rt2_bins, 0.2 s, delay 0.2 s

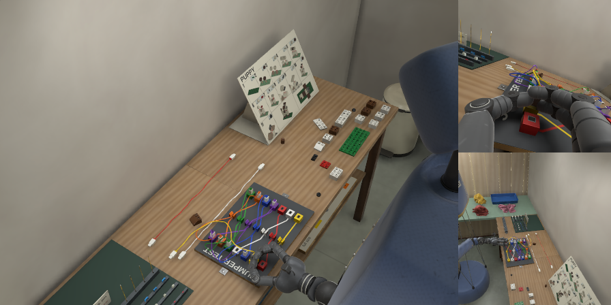R 535 -109 49, 99 10 -13, 14 -94 31, 0, tips 0 -13 159, 15 -1 154, -15 15 164. Base. Camera -80 654 1445, 49 -52 -69, -73 -68 -1

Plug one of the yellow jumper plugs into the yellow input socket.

0 128 128 128 128 128 128 255 128 128 128 128 128 128 128 128 128 128 128 128
